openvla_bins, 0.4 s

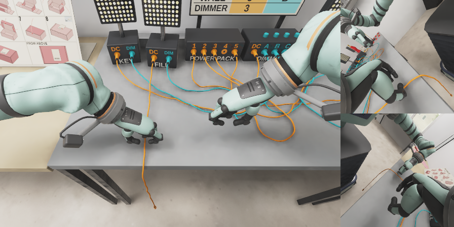R 123 24 352, 0 61 79, -100 -1 1, 9, tips 14 24 90, 15 55 92, 5 36 63. L -63 72 403, 0 62 79, -100 0 0, 9, tips 15 -24 91, 15 -55 91, 6 -36 62. Base. Head 0 34. Camera 1203, 0 -61 -79

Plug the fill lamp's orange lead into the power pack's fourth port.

128 128 128 128 128 128 28 128 128 128 128 128 128 128 128 128 127 141 147 128 128 128 27 128 128 128 128 128 128 128 128 128 128 128 128 128 128
